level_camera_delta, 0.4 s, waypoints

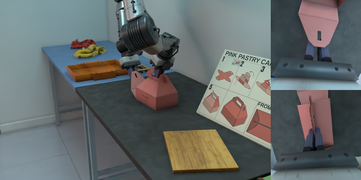R 93 406 1397, -24 88 41, 86 0 50, 4. L -23 475 1601, 25 87 -43, -87 0 -50, 13. Base. Camera 556, -1 33 94, 100 3 0

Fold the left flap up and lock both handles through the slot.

R500500500500500500496 L530458448500500500511 B500500500
